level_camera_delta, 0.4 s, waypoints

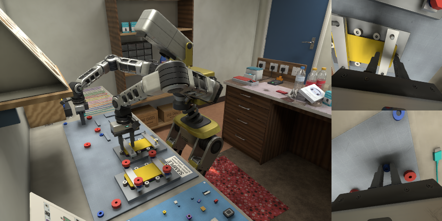R -499 551 1083, 0 100 0, -36 0 93, 18. L -186 515 772, 0 100 0, -86 0 -51, 37. Base. Camera 1425, -1 42 91, 100 3 0

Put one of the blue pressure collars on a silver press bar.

R565472464500500500495 L492451438500524500500 B500500500
